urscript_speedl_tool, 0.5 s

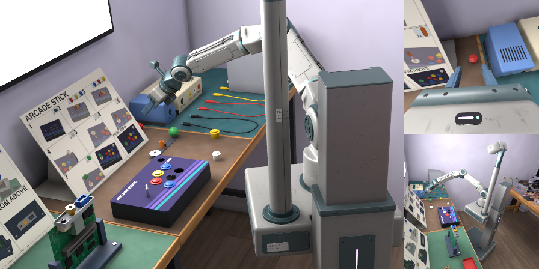R -253 765 1853, -60 73 34, 49 0 87, 48. Base. Camera 867, -4 43 90, 100 9 0

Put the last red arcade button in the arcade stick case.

speedl(in_tool([0.033, 0.002, 0.119, 0.00, 0.00, 0.00]), a=5)
rq_move(144)
set_base([0.000, 0.000, 0.000])
